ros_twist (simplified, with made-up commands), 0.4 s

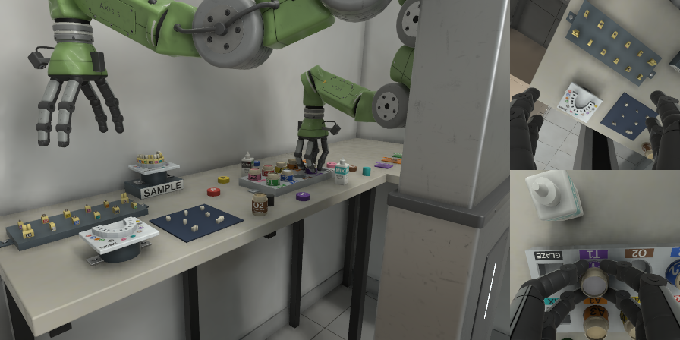R 360 -280 41, 0 0 -100, 0 100 0, 12, tips 19 -14 145, 18 13 146, -18 14 145, -18 -15 146. L 401 352 207, 0 0 -100, 52 -85 0, 126, tips 18 74 147, 18 -74 147, -18 -74 147, -18 74 147. Base. Camera -251 579 304, 68 -69 -26, -71 -71 1

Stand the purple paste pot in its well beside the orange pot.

right_twist: {linear: {x: 0.001, y: -0.001, z: -0.001}, angular: {x: 0.00, y: 0.00, z: 0.00}}
right_gripper: {position: 0.032}
right_thumb: {thumb_x: -0.002, thumb_y: -0.028, thumb_z: 0.005}
right_index: {index_x: 0.000, index_y: 0.038, index_z: 0.008}
right_middle: {middle_x: 0.000, middle_y: 0.036, middle_z: 0.009}
right_ring: {ring_x: 0.000, ring_y: -0.039, ring_z: 0.009}
left_twist: {linear: {x: 0.001, y: -0.001, z: 0.000}, angular: {x: 0.00, y: 0.00, z: 0.00}}
left_gripper: {position: 0.126}
left_thumb: {thumb_x: 0.000, thumb_y: 0.000, thumb_z: 0.000}
left_index: {index_x: 0.000, index_y: 0.000, index_z: 0.000}
left_middle: {middle_x: 0.000, middle_y: 0.000, middle_z: 0.000}
left_ring: {ring_x: 0.000, ring_y: 0.000, ring_z: 0.000}
cmd_vel: {linear: {x: 0.000, y: 0.000}, angular: {z: 0.000}}
